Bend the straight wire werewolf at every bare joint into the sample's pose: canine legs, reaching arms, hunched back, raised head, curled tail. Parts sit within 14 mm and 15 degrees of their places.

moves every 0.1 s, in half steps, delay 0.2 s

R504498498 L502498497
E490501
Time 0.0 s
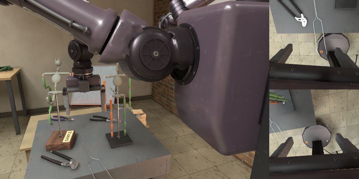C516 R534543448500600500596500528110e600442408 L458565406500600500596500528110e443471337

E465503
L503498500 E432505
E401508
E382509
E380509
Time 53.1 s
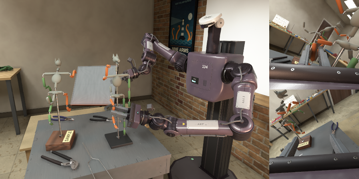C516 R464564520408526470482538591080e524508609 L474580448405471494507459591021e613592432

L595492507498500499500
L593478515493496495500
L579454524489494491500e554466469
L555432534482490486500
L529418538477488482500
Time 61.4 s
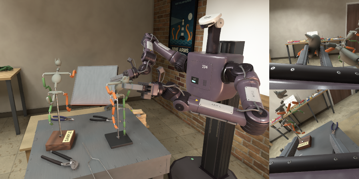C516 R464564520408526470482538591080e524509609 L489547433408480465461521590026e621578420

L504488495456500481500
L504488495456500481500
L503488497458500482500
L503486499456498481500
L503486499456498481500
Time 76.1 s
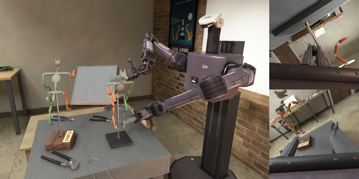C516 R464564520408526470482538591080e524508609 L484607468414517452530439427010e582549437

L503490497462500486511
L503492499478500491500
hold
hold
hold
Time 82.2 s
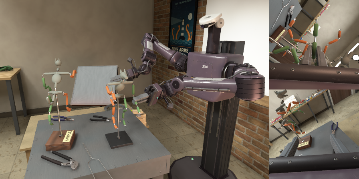C516 R464564520408526470482538591080e524509609 L499570450416511447519415452010e607542419

L504486495455500483500
L503486497460500486511
L503490499476500490500
hold
hold
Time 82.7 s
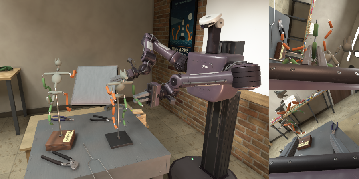C516 R464564520408526470482538591080e524509609 L500567448417502444504400491010e604534421

L503500499
L512502477
L520504456504500502500
L523504451e533440505
L520502458504500502500e527446509
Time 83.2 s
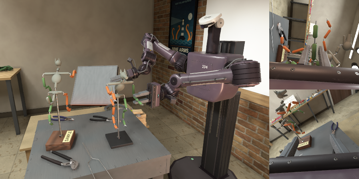C516 R464564520408526470482538591080e524508609 L501567446417502444502400495021e604530422

L513500475e512468507
Le503492503
hold
L502500501500500500500
hold
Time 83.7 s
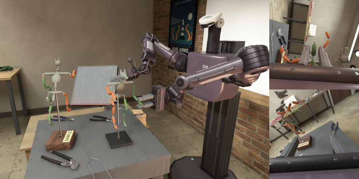C516 R464564520408526470482538591080e524508609 L504567437417502444503400492021e610519422

hold
L504498500
L506498496500500500479
hold
hold
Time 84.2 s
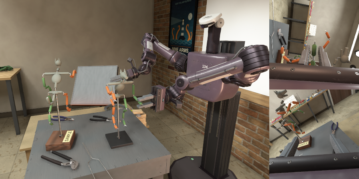C516 R464564520408526470482538591080e524508609 L504568437417502444503400492021e610519422

hold
hold
hold
L502498501502500501500
L502500501513500505500
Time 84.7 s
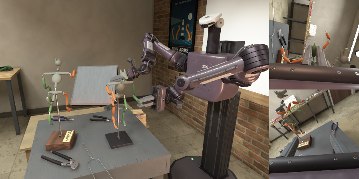C516 R464564520408526470482538591080e524508609 L505568436417502444503400492010e611519423

L501504503526500511500
L500506504535500515500
L500506504539500516500
L500504504539500516500
L500504506539500516500
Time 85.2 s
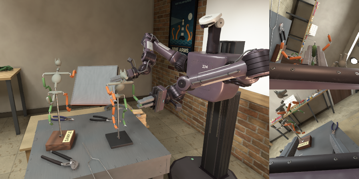C516 R464564520408526470482538591080e524508609 L505569437417507445511404473010e613522420

L500504506539500516500
L499504508541500517500
L499502508539500516500e514534488
L498502510539500516500e513534490
L498502510537500515500e511528494
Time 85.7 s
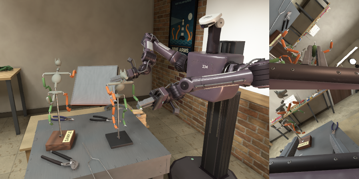C516 R464564520408526470482538591080e524508609 L504571438415514449524423441010e617531416

L498500510531500515511e507524494
L499498508518500510500e504512500
L500498504507500503500e501502503
hold
hold
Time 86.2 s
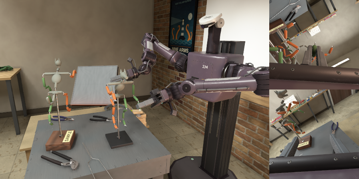C516 R464564520408526470482538591080e524508609 L504572439414517452531443424010e620538414

hold
L507498503
L534492516
L568488529
L593484521
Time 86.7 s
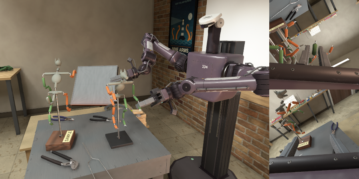C516 R464564520408526470482538591080e524508609 L505572440414517452531444423021e620538414

L601482508500500500540
L590484498500500500540
L567490495500500500540
L536494498500500500540
L511498500500500500540
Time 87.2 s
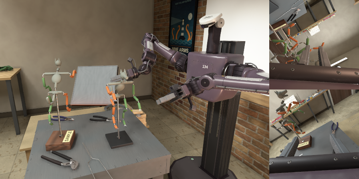C516 R464564520408526470482538591080e524508609 L528568443413517453531444423021e639543411

L502498501500500500538
hold
hold
hold
hold
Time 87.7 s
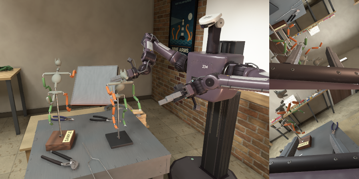C516 R464564520408526470482538591080e524508609 L531567443413517453531444423062e644543412

hold
hold
hold
hold
hold
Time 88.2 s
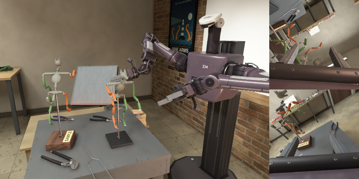C516 R464564520408526470482538591080e524508609 L531567443414517453531444423080e644543412

hold
hold
hold
hold
hold
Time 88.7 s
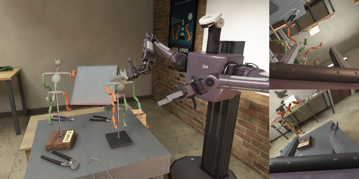C516 R464564520408526470482538591080e524508609 L531567443414517453531444423080e644543412

done
